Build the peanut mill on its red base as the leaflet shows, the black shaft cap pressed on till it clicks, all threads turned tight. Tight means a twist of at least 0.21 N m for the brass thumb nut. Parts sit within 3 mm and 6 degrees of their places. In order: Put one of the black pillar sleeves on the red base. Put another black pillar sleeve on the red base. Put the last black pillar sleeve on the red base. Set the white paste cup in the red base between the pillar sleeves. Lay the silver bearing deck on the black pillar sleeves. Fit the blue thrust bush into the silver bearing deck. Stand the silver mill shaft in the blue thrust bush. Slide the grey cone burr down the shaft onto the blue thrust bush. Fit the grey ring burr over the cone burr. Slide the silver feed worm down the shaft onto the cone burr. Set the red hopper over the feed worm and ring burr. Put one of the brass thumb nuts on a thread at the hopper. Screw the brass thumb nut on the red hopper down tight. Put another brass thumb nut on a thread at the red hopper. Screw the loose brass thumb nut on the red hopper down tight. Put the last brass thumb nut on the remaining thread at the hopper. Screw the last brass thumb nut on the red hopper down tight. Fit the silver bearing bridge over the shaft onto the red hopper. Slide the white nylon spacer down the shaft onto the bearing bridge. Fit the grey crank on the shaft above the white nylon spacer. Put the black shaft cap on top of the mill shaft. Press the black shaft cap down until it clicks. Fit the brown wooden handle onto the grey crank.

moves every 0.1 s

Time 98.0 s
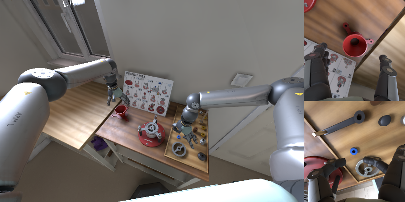C545 R548661330500600500572500430038t500472628i523601630m500528631r477603629e609553311 L436639380500600500400500490126t500576645i523426646m500426647r477426647e419545310

hold
hold
hold
Rt500501500m500499500
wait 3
R500505499
R500511500
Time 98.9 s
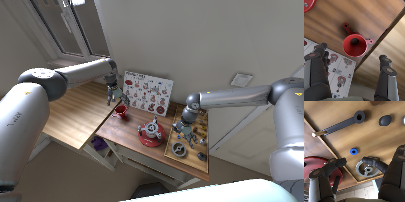C545 R548662330500600500572500430035t500472629i523601630m500526631r477603629e609554311 L436639380500600500400500490126t500576645i523426646m500426647r477426647e419545310

R500517500500499500500
R500519500
R500516499
R499509499
R499503499
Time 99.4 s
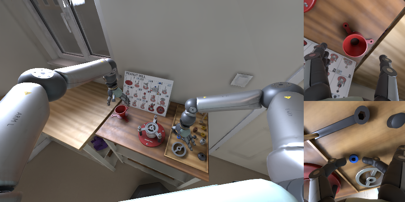C545 R548671331500600500572500431035t500472629i523601630m500526631r477603629e607558312 L436639380500600500400500490126t500576645i523426646m500426647r477426647e419545310

hold
hold
Rt500501500m500498500
Rt500505500m500495500
Rt500508500m500492500
Rt500511500m500489500
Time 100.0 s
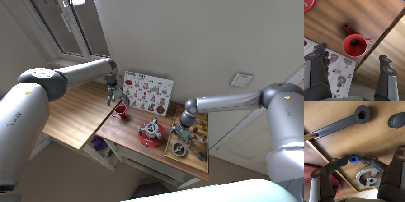C545 R548671331500600500572500431026t500477629i523601630m500520631r477603629e607559312 L436639380500600500400500490126t500576645i523426646m500426647r477426647e419545310

Rt500510500m500495500
Rm500495500
Rt500496499i500501499m500498499r500499501
R500500499t500497498i500499501m500493497r500496503
Rt500499497i500496504m500491495r500494505
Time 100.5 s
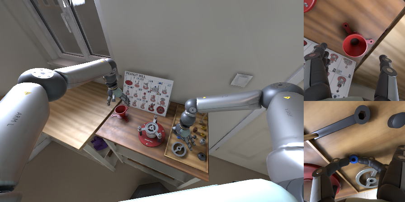C545 R548671331500600500572500431018t500479629i523600631m500515630r477601631e607559312 L436639380500600500400500490126t500576645i523426646m500426647r477426647e419545310

Rt500502497i500493506r500494505
Rt500506497i500492506m500492497r500494505
Rr500494505
Ri500494504r500493505
Ri500493504r500493504
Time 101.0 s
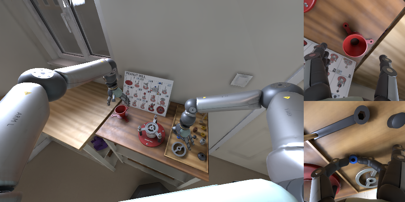C545 R548671331500600500572500431017t500479629i523593637m500514631r477593637e607559313 L436639380500600500400500490126t500576645i523426646m500426647r477426647e419545310

Ri500493504r500493504
R499499499i500493504r500493504 Lt500498500i500502500m500501500r500502500
R499496500i500493504r500493504 Lt500495500i500505500m500505500r500505500
R498490500 Lt500495500i500505500
R497477499501499500500i500493504r500493504 Lt500495500i500505500r500504500
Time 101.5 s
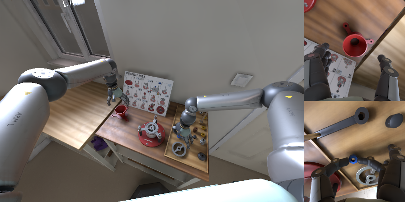C545 R548668331500600500572500431017t500479629i523585641m500514631r477585641e607557312 L436639380500600500400500490122t500571645i523431647m500431647r477431647e419545310

R494466499500498500500i500493504r500494503e501481501 Lt500496500i500505500m500503499r500504500
R485461500500495500500i500493503r500494503e493478505 Lt500496500m500503500r500504500
R473461502500492500500e481478512 Lt500498501i500501500m500501500r500501500
R461469503500488500500 Lt500491502i500504501m500504501r500504501
R452479505500485500500 Lt500499500i500500499m500501500r500500499
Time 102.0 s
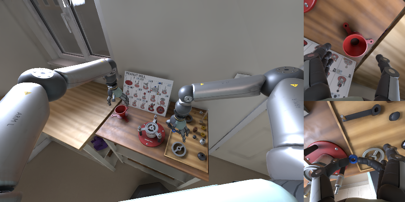C545 R534649332500600500582500443017t500479629i523578645m500514631r477579645e601547316 L436639380500600500400500490113t500565646i523436647m500435647r477435647e419545310

R448487505500484500500 Lt500496500i500503500m500502500r500502500
R447489505500484501500 Lt500491501i500506501m500506501r500506501
R450491504500485501500 Lt500501499i500499500m500499499r500501500
R451492504500485501500e453493513 Lt500504499i500497500r500498500
R457497504500486500500e457497510 Lm500497499r500496499
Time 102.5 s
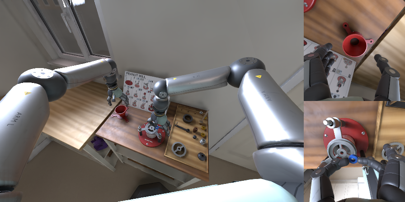C545 R506645335499600499595501469017t500479629i523578645m500514631r477579645e576544326 L436640380500600500400500490111t500564646i523437647m500436647r477437647e419546310

R466503503500489500500e464502506
R481508501500494501500
R495508501
R501506499
hold
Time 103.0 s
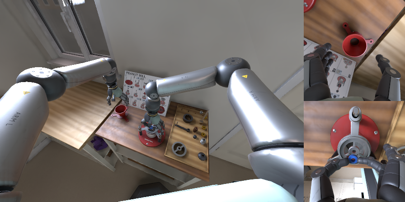C545 R499647336499600499597501477017t500479629i523578645m500514631r477579645e567544327 L436638380500600500400500490114t500566645i523435647m500435647r477435647e419545310

Rt500505498m500491495
hold
hold
hold
hold
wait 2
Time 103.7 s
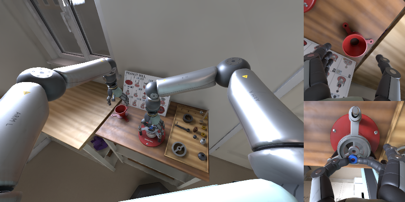C545 R499647336498600499597501477017t500479629i523578645m500514630r477579645e567544327 L436638380500600500400500490114t500566645i523435647m500435647r477435647e419545310

R502502503496500500500
R504504506491500501500
R504506505491500501500
R503507504493500501500
R501504502
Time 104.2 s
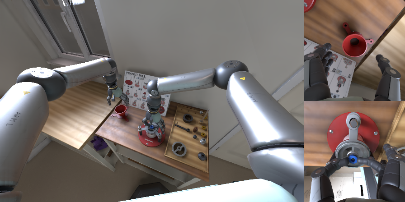C545 R501650338497599487597499476017t500479629i523578645m500514630r477579645e567547328 L436639380500600500400500490114t500566645i523435647m500435647r477435647e419545310

R500500501
R500499501
R501499502
R501500500505500499500
R500501499509500498500
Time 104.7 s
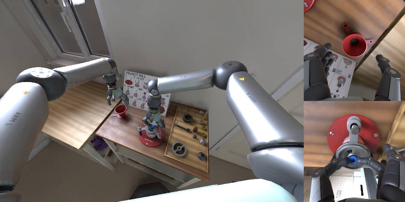C545 R501651340498599489597500476016t500479629i523578645m500513630r477579645e567547328 L436638380500600500400500490114t500566645i523435647m500435647r477435647e419545310

R500501496509500498500t500506497m500492496
R500501496508500498500
R500501497505500499500
hold
hold
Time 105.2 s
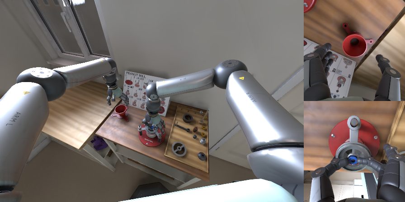C545 R501651339500600501597500477016t500479629i523578645m500513630r477579645e566546328 L436638380500600500400500490114t500566645i523435647m500435647r477435647e420545310

Rt500504499m500494497
Rt500501500m500498499
Rt500499500m500501500
hold
Rt500498500
Rm500502500
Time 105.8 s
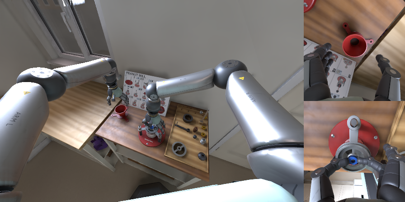C545 R501651339500600500597500477018t500478629i523578645m500514630r477579645e566547328 L436638380500600500400500490114t500566645i523435647m500435647r477435647e420545310

Rt500496500i500502499m500504500r500502499
Rt500494500i500509496m500509500r500509495
Rt500495500i500516491m500509501r500514492
Rt500498500r500514492
Ri500513491r500512492
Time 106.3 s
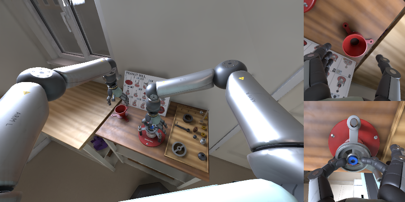C545 R501651339500600500597500477032t500473629i523592637m500523631r477592637e566547328 L436638380500600500400500490114t500566645i523435647m500435647r477435647e419545310

Rt500501500i500509494r500510493
Ri500507495r500509493
Ri500505496
Ri500504497
hold
Rr500501499
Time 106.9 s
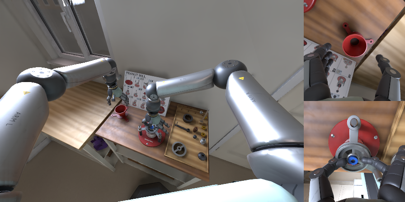C545 R501651339500600500597500477032t500474629i523603629m500524631r477602630e566547328 L436638380500600500400500490114t500566645i523435647m500435647r477435647e419545310

hold
hold
hold
R501499499
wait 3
R505493499
R512486501
R525482504500501500500
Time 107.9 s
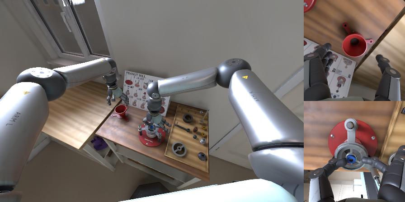C545 R503648339500600500597500477032t500474629i523603629m500524631r477602629e569545327 L436639380500600500400500490114t500566645i523435647m500435647r477435647e420545310

R538481506
R546481509500502500500
R549483509m500499499
R549484509500501500500t500501500m500499500
R549484510500502499500e536489483
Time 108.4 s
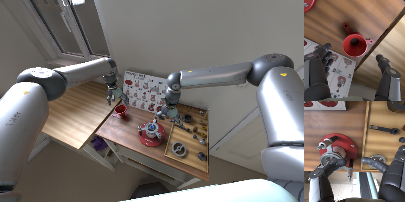C545 R527639344500600500597500474031t500474629i523603629m500523630r477602629e591539320 L436638380500600500400500490114t500566645i523435647m500435647r477435647e419545310

R549484510500502499500t500502500m500497499r500499501e533490482
R548484509t500501500m500499500r500501500e533492480
R548484509500502500500t500501500m500498499r500500501
R548484510m500500501
R549484510500502499500t500501500r500499500
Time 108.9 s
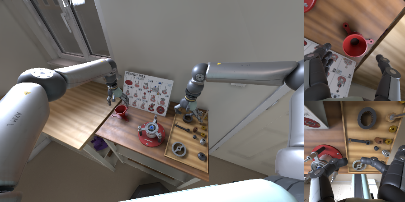C545 R554631350500600500596500471028t500476629i523603629m500521630r477602630e610535308 L436639380500600500400500490114t500566645i523435647m500435647r477435647e419545310

R549484510
R547483509500501499500r500501499
R547484509501502499500
R548484509e513497485
R547486509500502500500t500501500m500499499e509495488
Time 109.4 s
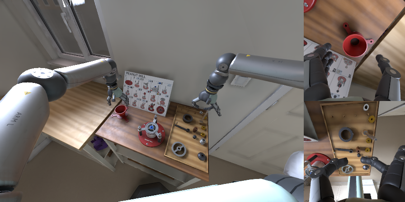C545 R581623356500600500595500468028t500476629i523603629m500522631r477603629e622535297 L436639380500600500400500490114t500566645i523435647m500435647r477435647e419545310

R540492508
R532499506500501499500m500499500
R518505503
R505507500
R499505499
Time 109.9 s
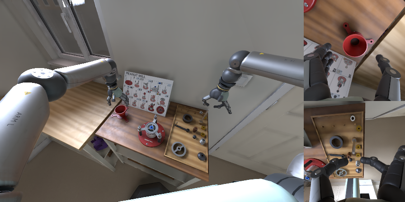C545 R595623359500600500594500466026t500477629i523603629m500521631r477603629e624536294 L436639380500600500400500490114t500566645i523435647m500435647r477435647e419545310

hold
hold
hold
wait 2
R498498498
hold
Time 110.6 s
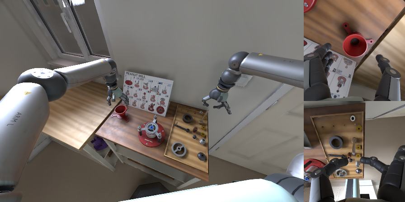C545 R595624359500600500594500466026t500477629i523603629m500521631r477603629e624536294 L436639380500600500400500490114t500566645i523435647m500435647r477435647e419545310

R498498499
hold
hold
hold
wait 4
R499505498
